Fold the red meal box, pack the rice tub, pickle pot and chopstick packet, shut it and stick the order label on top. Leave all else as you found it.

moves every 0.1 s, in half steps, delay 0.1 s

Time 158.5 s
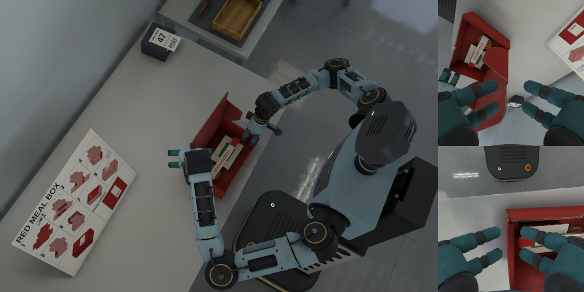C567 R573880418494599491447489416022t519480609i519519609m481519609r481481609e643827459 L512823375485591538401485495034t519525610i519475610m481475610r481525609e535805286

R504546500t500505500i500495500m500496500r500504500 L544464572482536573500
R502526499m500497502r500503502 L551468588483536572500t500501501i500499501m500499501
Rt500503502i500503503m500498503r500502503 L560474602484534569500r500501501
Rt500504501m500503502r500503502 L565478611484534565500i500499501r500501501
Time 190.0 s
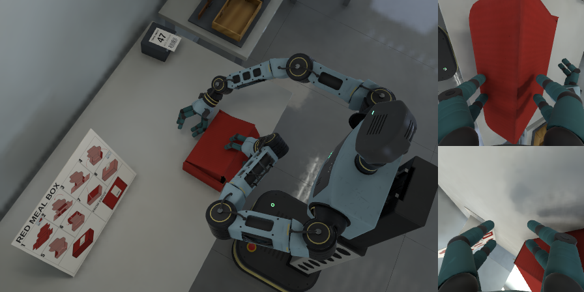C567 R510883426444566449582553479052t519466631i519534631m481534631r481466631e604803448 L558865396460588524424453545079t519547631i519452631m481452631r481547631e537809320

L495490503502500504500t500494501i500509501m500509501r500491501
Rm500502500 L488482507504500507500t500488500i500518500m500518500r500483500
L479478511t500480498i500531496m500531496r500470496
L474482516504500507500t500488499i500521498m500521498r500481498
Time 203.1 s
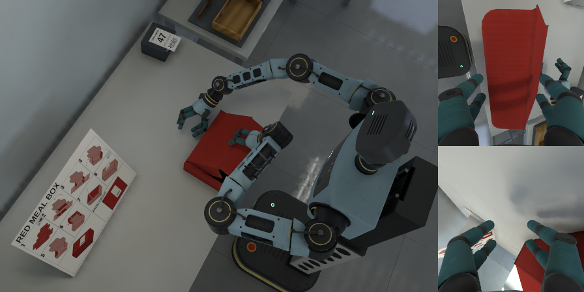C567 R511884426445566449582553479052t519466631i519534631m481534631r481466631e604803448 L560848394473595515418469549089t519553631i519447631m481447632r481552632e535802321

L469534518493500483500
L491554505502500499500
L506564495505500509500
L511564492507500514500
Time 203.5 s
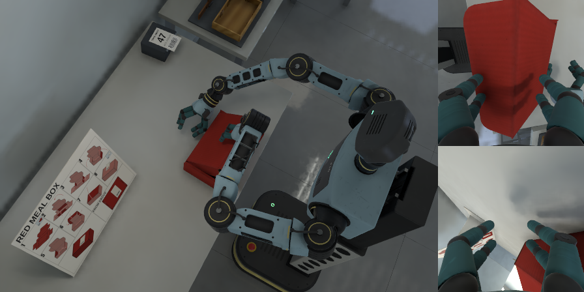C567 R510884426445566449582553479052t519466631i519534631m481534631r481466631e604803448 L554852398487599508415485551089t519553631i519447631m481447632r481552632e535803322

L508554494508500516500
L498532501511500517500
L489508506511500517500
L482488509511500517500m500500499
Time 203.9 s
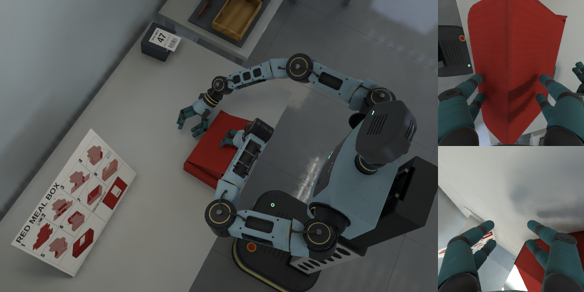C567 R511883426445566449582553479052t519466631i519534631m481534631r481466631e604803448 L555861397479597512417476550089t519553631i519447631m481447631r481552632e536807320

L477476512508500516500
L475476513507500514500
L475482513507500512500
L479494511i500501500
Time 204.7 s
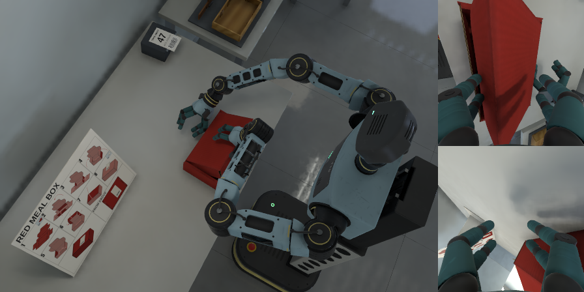C567 R511884426445566449582553479052t519466631i519534631m481534631r481466631e604803448 L547859401468593519420463547090t519553631i519446631m481446631r481552632e536805321

hold
Rm500501501 Li500502501m500503501
hold
L504508498m500503501
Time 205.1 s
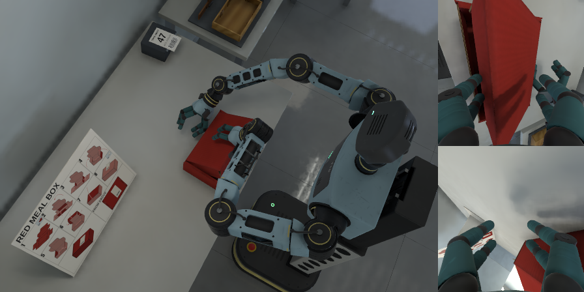C567 R511883426445566449582553479052t519466631i519534631m481534631r481466631e604803448 L547859402467593519420462547090t519553631i519446631m481446631r481552632e536805321

L507524496500502500500i500503500
L509540495499504498500m500503500
Rm500499500 L509550495498504496500m500503500
Rm500499499 L507548496496502493500
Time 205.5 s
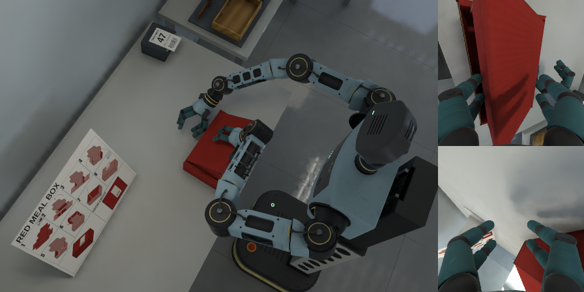C567 R511883426445566449582553479052t519466631i519534631m481535632r481466631e604803448 L548862401468593519421463548089t519553631i519447631m481447631r481552632e536806320

L505542497494500489500
L505528497493500486500i500501500
L510512493491500482500
Rm500501500 L515502490490500481500m500501500
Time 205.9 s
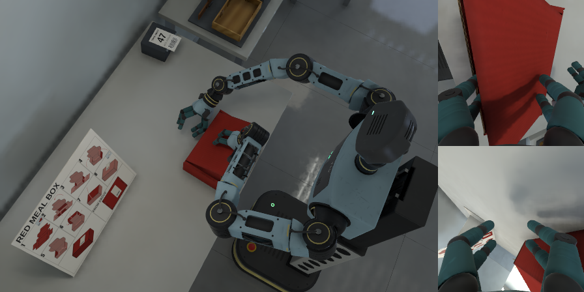C567 R511884426445566449582553479052t519466631i519534631m481533631r481466631e604803448 L549869401473595516419469550088t519553631i519448631m481448631r481552632e537809321

L522498486487500480500
R498494510 L522498486486500478500i500499500m500499500r500499500
R490486528 L520500487485500476500
R495478555505506502500 L514504493487500475500r500497500
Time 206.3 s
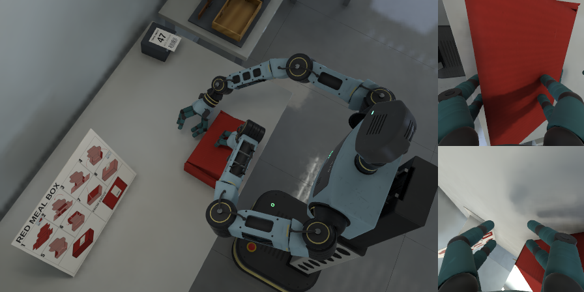C567 R510883426445566449582553479052t519466631i519534631m481534631r481466631e604803448 L552870399484598510416482552090t519554631i519448631m481448631r481555631e538810321

R513470577514514506500 L509510495487500475500m500499500
R533464593521524509500 L507514496487500480500t500498500r500497500
R548458601526528511500 L505516497490500485500i500499500r500497500
R555456605529530512500 L505516497494500489500r500497500
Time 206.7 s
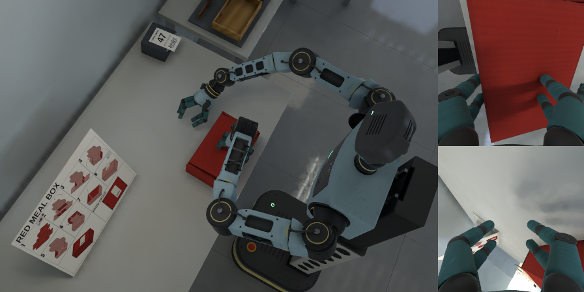C567 R511880438440567457579556478052t519466631i519534631m481534631r481466631e608799454 L554871398498600502415497552090t519554631i519448631m481448631r481554631e538811323

R557456605530532514500 L505514497496500493500t500498501r500496501
R555458605530532514500 L503512496t499497501
R555460605530532514500
R555460605529532512500 L501496497501500502500
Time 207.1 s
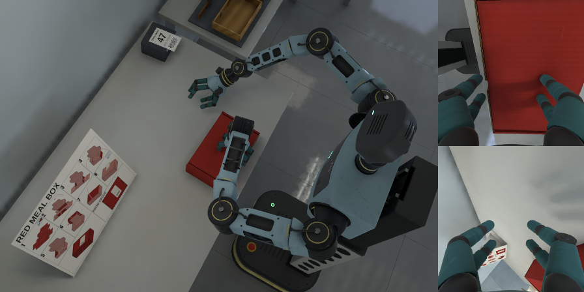C567 R521872458428567484569567474052t519466631i519534631m481534631r481466631e622786467 L554873398502600499415502552091t519554631i519447631m481447631r481553631e539812323

R556460606529532512500 L499486498502500504500
R554460607531532511500 L497470499505500509500t500497501
R554458607532532513500e559486523 L496456500509500513500t501500500r500501500
R553458605532532513500e567504524 L497460499510500515500t501501500
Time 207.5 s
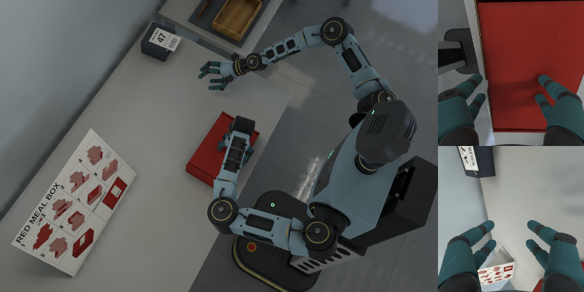C567 R529866475423564505561575474052t519466631i519534631m481534631r481466631e629780470 L554871398500600500415500552088t518551632i519447631m481447631r481551631e539811323

R555460605530534514500e578524524 L499474498t500502499r500502500
R546468589525528509500e561526518 Le496488500
R530480557
R513490525508508503500 L499498498
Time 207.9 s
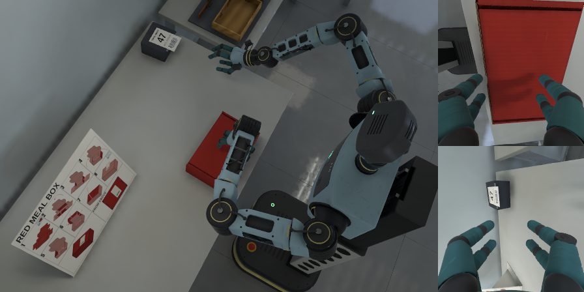C567 R538860492422555530550583477052t519466631i519534631m481534631r481466631e641782474 L554866398494600504415492552089t518553631i519447631m481447631r481552631e537809322

hold
hold
hold
hold
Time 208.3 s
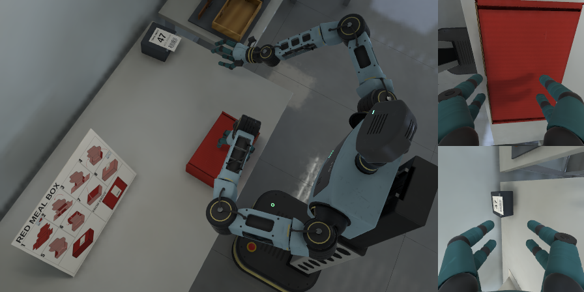C567 R540858496423553534549585478052t519466631i519534631m481534631r481466631e644783474 L553866398494600504415492552090t518553631i519447631m481447631r481553631e537808322

hold
L501494477501480484500t500499500i500501500m500501500r500499500
R499498498 L500488453501458468500r500501500
L500486435504442455500t500495501i500507501m500507501r500494501
L500484428504436453500t500497500i500503500m500503500r500497500
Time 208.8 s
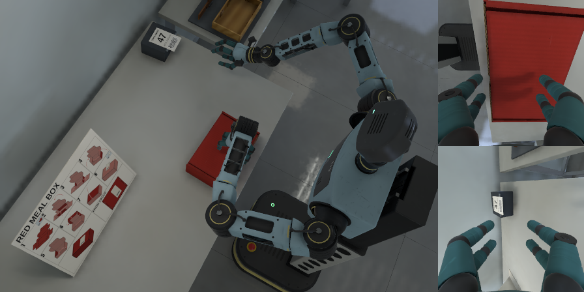C567 R540859496423553534549585478052t519466631i519534631m481534631r481466631e644783474 L554865396500600504410498544089t518552631i519447631m481448631r481553631e536809318

R500498496 L500484428504434451500t500494501i500509501m500508501r500492501
L500484428503434449500t500499500i500501500m500501500r500498499
L501486429503434449500t500495500i500507500m500507500r500495500
L500486428503434449500t500500499i500500499m500499499r500500499
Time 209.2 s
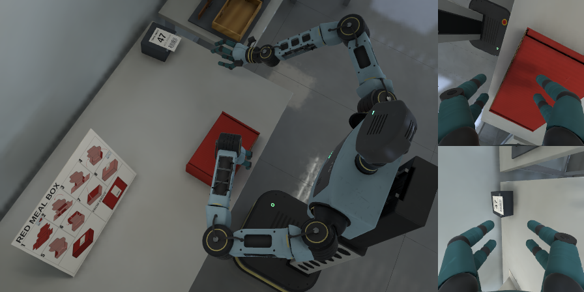C567 R539859496423553534549585478052t519466631i519534631m481534631r481466631e643783474 L554863383528595513404528504078t518547631i519453632m481454632r481547632e536813297

L502486427504434451500t500497500i500506500m500505500r500496500
L502486427504434451500t500499500i500500499m500500499r500500499
L504486426503434449500t501500500i500499500m500499500
L504486430502438452500t500501500r500501500
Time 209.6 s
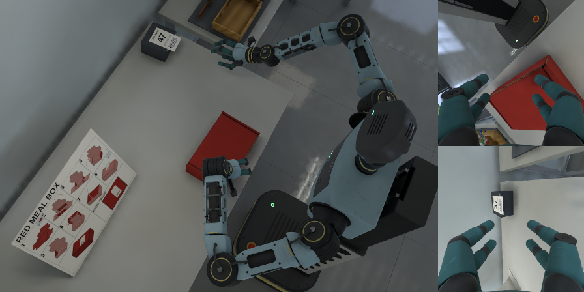C567 R539859496423553534549585478052t519466631i519534631m481534631r481466631e643783474 L554860372546584529421553471072t518545631i519457631m481456631r481545631e542813277

L503490449502456465500
hold
hold
hold
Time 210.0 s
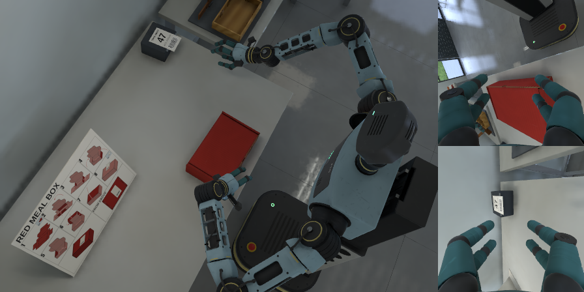C567 R539858496423553534549585479052t519466631i519534631m481534631r481466631e643783474 L555858364552575541441566455075t518546631i519455631m481454631r481546631e546811268

hold
hold
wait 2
R504496498
hold
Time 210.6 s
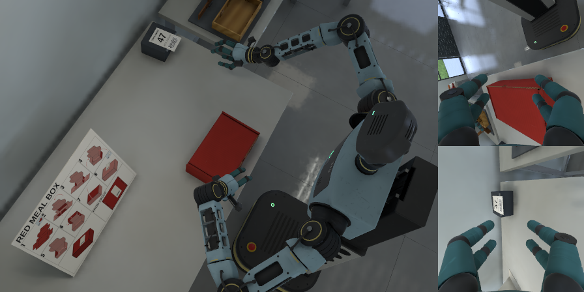C567 R539859496423553534549585479052t519466631i519534631m481534631r481466631e643783474 L555858364553574541442567454075t518546631i519455631m481454631r481546631e546811268

hold
hold
hold
B507500500
B518499501
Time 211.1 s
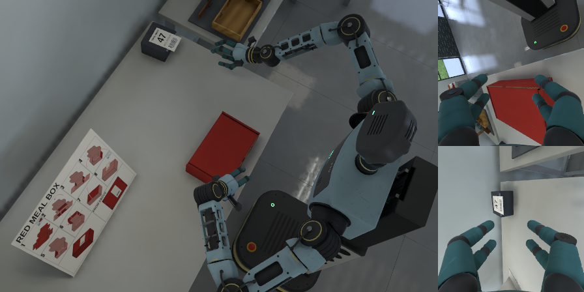C567 R539858496423553534549585479052t519466631i519534631m481534631r481466631e644783474 L555858364553574541441567454075t518546631i519455631m481454631r481546631e546811268

B530498502
R493506504 B539498503
B545498503
B546498503
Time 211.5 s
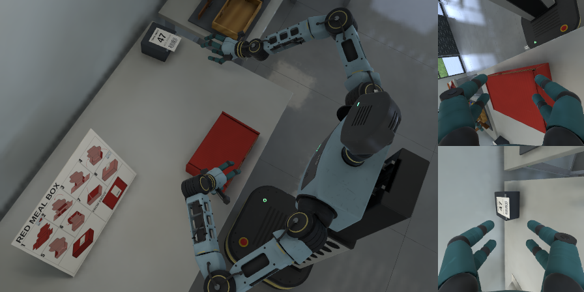C567 R526858503422553534549585479052t519466631i519534631m481534631r481466631e633783480 L542858371552574542442567454075t518546631i519455631m481454631r481546631e536811273

B543498502
B536498502
B526499502
B514500501
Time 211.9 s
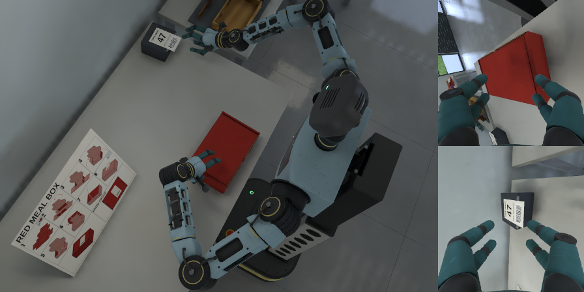C567 R509859511422554533549584479052t519466631i519534631m481534631r481466631e616783490 L526859380552574542442567453075t518546631i519455631m481454631r481546631e521811282

hold
hold
hold
hold
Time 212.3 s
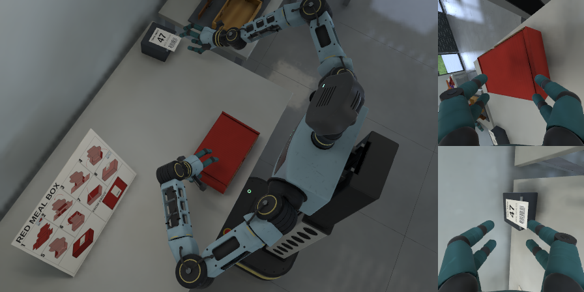C567 R509858511422553533549585479052t519466631i519534631m481534631r481466631e613783492 L526858380552574542442567454075t518546631i519455631m481454631r481546631e518811283

hold
hold
hold
hold
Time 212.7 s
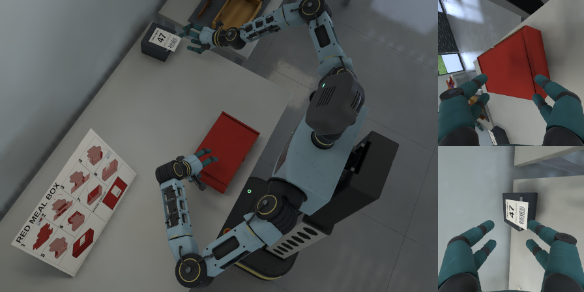C567 R508858512422553533549585479052t519466631i519534631m481534631r481466631e613783491 L525858380552574542442567453075t518546631i519455631m481454631r481546631e518811284

R504526498505500515500t500501500m500499500r500501500
R502556504512500528500t500504499i500494499m500494499r500506499e521606496
R503576510517500538500t500505500i500496500m500495500r500505500e521630487
R503576514516500541500t500505500i500495500m500495500r500505500
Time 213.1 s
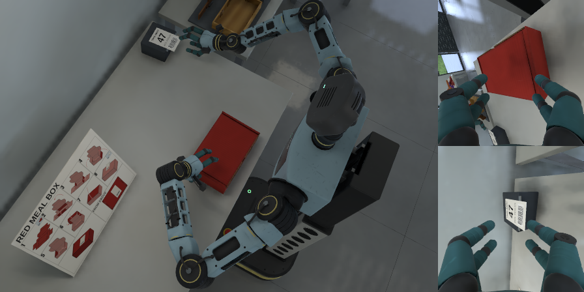C567 R507864512418545535542589482048t519468631i519532630m481532631r481468631e614790491 L525858380552574542442567453075t518546631i519455631m481454631r481546631e518811284

R496568511515498539500t500505500i500496500m500496500r500505500
R488558506514498536500t500505500i500496501m500496500r500505500
R479544504510498529500t500505500i500496500m500496500r500505500
R473530505507500519500t500505500i500496500m500496500r500505500
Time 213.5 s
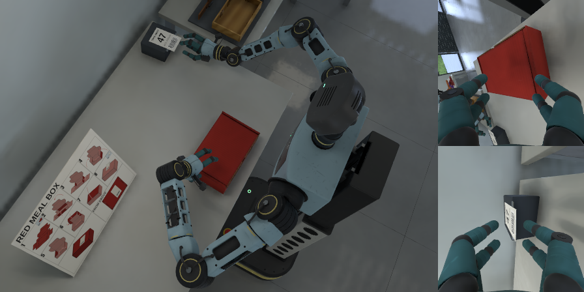C567 R506874515410524537522597491037t519474631i519527631m481527631r481474631e612808487 L525858380552574542442567453075t518546631i519455631m481454631r481546631e518811284

R469516509504500512500t500505500i500495500m500496500r500505500
R468508512t500505500m500496500r500505500
R466502513t500505500i500496500m500496500r500505500
R470500511t500503500i500496500m500501500
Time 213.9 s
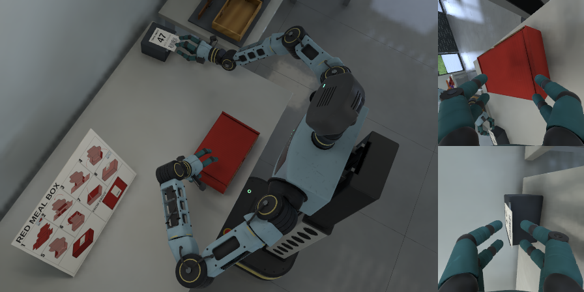C567 R501877516409517538516599493026t519480631i519522631m481523631r481479631e606814483 L525858380552574542442567453075t518546631i519455631m481454631r481546631e518811284

R479498506i500498500m500499500r500502500
R488498504t500505498i500493498m500493498r500507498
Rt500502500i500498500m500498500r500502500
Rt500505498i500493498m500493498r500507498
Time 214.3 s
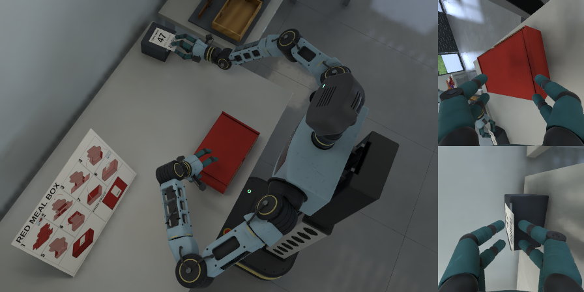C567 R497877518409517538516599493018t519484630i519518630m481519630r481484630e601816480 L525858380552574542442567453075t518546631i519455631m481454631r481546631e518811284

Rt500500501i500498501m500498501r500500501
hold
Rt500499501i500501501m500501501r500500501
Rt500505499i500494498m500494498r500507498
Rt500501500i500499500m500499500r500501500
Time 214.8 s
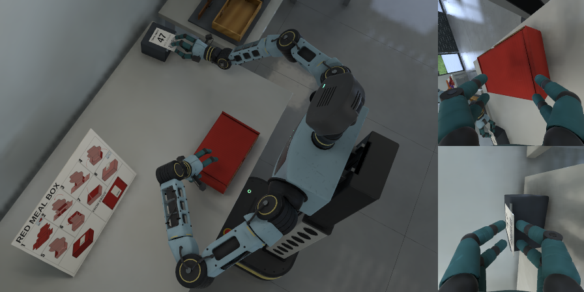C567 R497877518409517538516599493014t519485631i519515631m481517631r481486631e601816480 L525858380552574542442567453075t518546631i519455631m481454631r481546631e518811284

Rt500504498i500494498m500494498r500505498
Rt500499500i500500501m500499501r500498501
Rt500502500i500498500m500498500r500502500
Rt500501502i500499502m500499502r500500502
Rt500499501i500501501m500501501r500499501
Rt500503499i500494498m500494498r500506498
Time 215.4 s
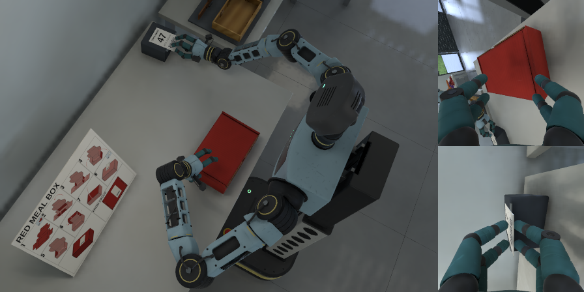C567 R497877518409517538516599493006t519489631i519511631m481512631r481489631e601816480 L525858380552574542442567453075t518546631i519455631m481454631r481546631e518811284

Rt500505500i500496500m500496500r500504500
Rt500504500r500504500
Rt500503501i500498501m500498501r500502501
Rt500500501i500497501m500497501r500503501
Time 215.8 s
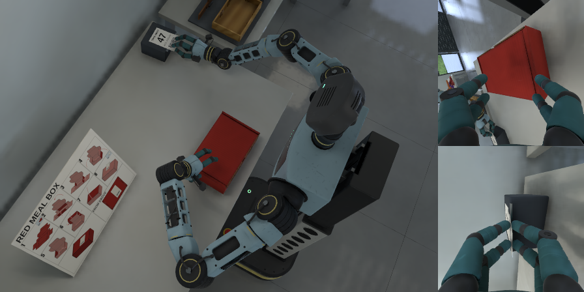C567 R497877518409517538516599493000t519492631i519508630m481509630r481493630e601816480 L525858380552574542442567453075t518546631i519455631m481454631r481546631e518811284

R502498499i500496500m500496500
Rt500502499i500499499m500499499r500501499
Rt500507497i500494497m500494497r500507496
Rt500510495i500488494m500488494r500513493
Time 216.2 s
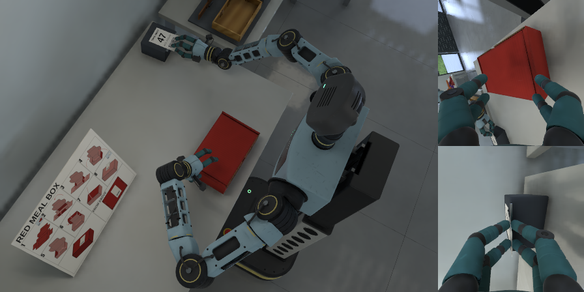C567 R497877518409517538516599493000t519492632i519507631m481508631r481493632e601816480 L525858380552574542442567453075t518546631i519455631m481454631r481546631e518811284

Rt500511495i500484492m500485493r500516492
Rm500486493
Rr500515492
hold
